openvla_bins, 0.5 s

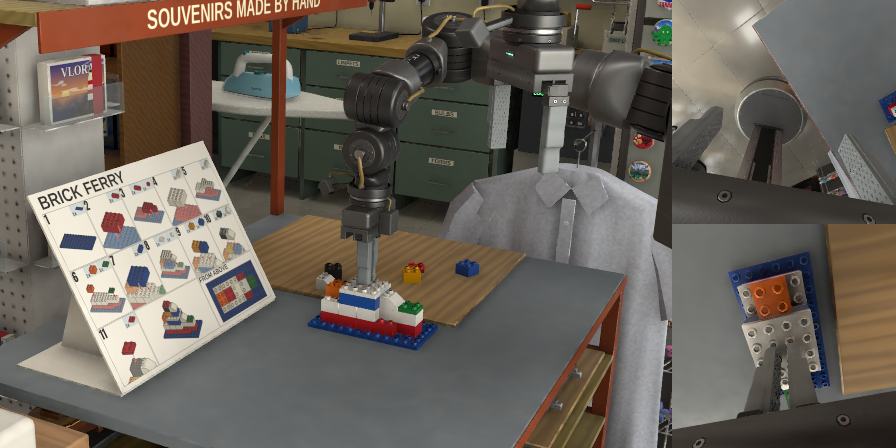R 49 82 1585, -3 95 30, 43 -26 86, 9. L 209 -84 1102, -3 95 30, -31 -29 91, 110. Base. Camera 639, 3 -95 -30

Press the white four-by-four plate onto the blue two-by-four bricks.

128 135 131 128 128 128 22 128 128 128 128 128 128 255 128 128 128
